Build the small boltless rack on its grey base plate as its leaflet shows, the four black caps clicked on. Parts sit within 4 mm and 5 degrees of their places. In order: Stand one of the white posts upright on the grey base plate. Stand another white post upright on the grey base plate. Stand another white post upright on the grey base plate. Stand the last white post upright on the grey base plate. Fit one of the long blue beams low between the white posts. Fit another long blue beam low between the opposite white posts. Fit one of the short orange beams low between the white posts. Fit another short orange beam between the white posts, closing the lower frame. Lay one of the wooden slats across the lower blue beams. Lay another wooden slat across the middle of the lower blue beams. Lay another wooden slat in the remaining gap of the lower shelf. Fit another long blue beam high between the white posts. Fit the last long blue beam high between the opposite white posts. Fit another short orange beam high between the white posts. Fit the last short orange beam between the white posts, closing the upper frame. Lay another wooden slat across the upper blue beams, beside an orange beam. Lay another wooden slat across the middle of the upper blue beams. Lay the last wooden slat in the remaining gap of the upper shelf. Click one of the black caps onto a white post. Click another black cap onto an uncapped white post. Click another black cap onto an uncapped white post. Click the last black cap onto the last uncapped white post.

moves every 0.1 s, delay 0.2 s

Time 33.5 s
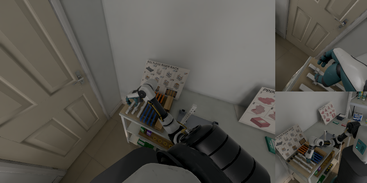C545 R494639354498600499408499540029t515525624i524569626m506568625r490540566l479539560e554628289

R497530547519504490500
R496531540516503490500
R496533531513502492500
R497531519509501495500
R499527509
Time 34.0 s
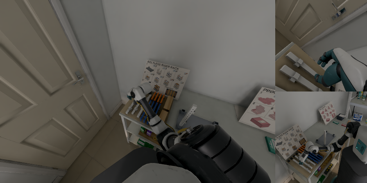C545 R493655378513596526411500545029t515525624i524569626m506568625r490540566l479539560e539631287

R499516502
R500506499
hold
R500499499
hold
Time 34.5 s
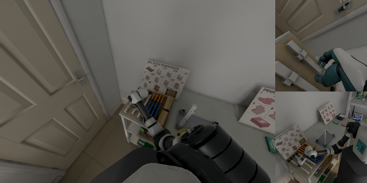C545 R493662381515594530411500546029t515525624i524569626m506568625r490540566l479539560e537631286

R497495502
R492487505
R487484509501499499500
R484489511501498499500
R487500509
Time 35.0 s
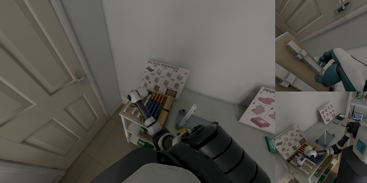C545 R490659383515594531411500545029t515525624i524569626m506568625r490540566l479539560e534630288

R492509505
R498511501
R500507499
hold
hold
